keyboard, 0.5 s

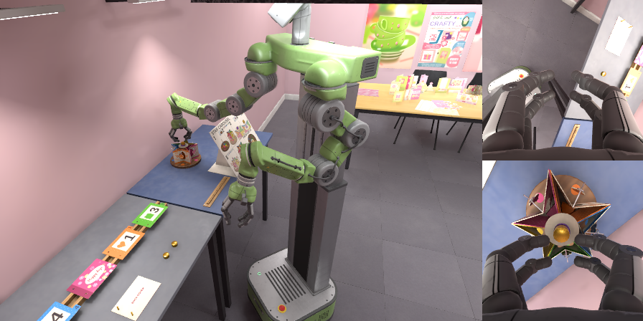R -403 813 1576, 0 100 -1, -92 0 -39, 32, tips 18 -24 131, 18 24 131, -18 24 131, -18 -24 131. L -54 705 746, -28 94 -16, -96 -28 4, 24, tips 19 20 147, 18 -20 146, -18 -20 146, -18 20 146. Base. Camera 952, -2 53 85, 100 4 0

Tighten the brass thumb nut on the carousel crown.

R> f13 i1 x1
